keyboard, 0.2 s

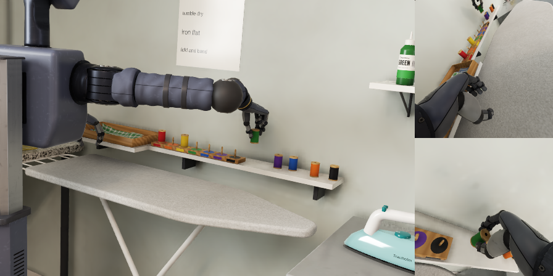R 193 312 1759, 17 97 16, 71 -24 66, 24, tips 15 27 125, 24 66 125, 6 66 125, -10 42 56, -22 42 51. L -439 421 1912, 8 100 2, -99 9 -13, 45, tips 15 -17 124, 21 -77 125, 4 -76 126, -13 -78 122, -28 -79 109. Base. Camera 1403, 1 19 98, 100 -7 0

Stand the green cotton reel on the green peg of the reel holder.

R> a25 w18 q1 x15
